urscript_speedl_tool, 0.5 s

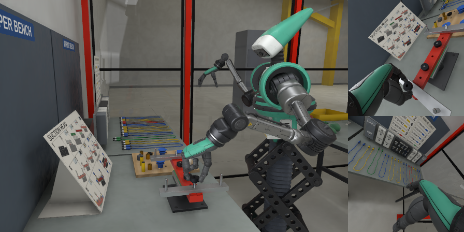R 240 159 1815, 0 100 0, -98 0 18, 96, tips 15 -12 123, 21 106 124, 4 106 125, -13 107 122, -28 104 102. L 64 335 719, -2 100 0, 95 2 -30, 11, tips 15 -29 124, 15 -66 125, 7 -45 63, -10 -43 56, -22 -41 51. Base. Camera 463, 0 20 98, 100 -1 0

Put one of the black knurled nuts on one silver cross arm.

speedl(in_tool([0.000, 0.000, 0.000, 0.00, 0.00, 0.00]), a=5) # right
rq_move(0) # right
set_thumb([0.000, 0.000, 0.000]) # right
set_index([0.000, 0.000, 0.000]) # right
set_middle([0.000, 0.000, 0.000]) # right
set_ring([0.000, 0.000, 0.000]) # right
set_little([0.000, 0.000, 0.000]) # right
speedl(in_tool([0.001, 0.000, 0.015, 0.01, 0.01, 0.00]), a=5) # left
rq_move(255) # left
set_thumb([0.000, 0.000, 0.000]) # left
set_index([0.000, 0.000, 0.000]) # left
set_middle([0.000, 0.000, 0.000]) # left
set_ring([0.000, 0.000, 0.000]) # left
set_little([0.000, 0.000, 0.000]) # left
set_base([0.000, 0.000, 0.000])
